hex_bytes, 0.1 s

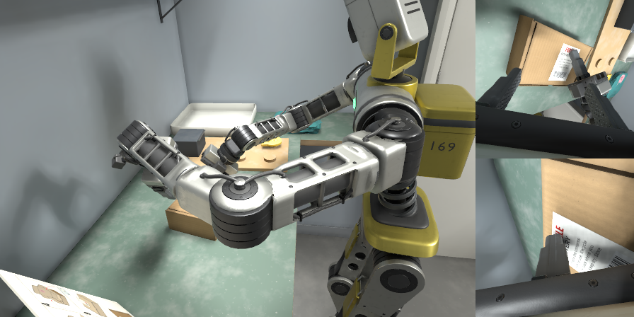R -154 555 832, -71 71 0, 71 71 0, 0. L -188 432 677, 13 81 57, 17 -59 79, 90. Base. Camera 643, -3 50 87, 100 6 0

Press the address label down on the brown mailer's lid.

7FD7EC7E0800800800FFF8008008008008008002F2800800800
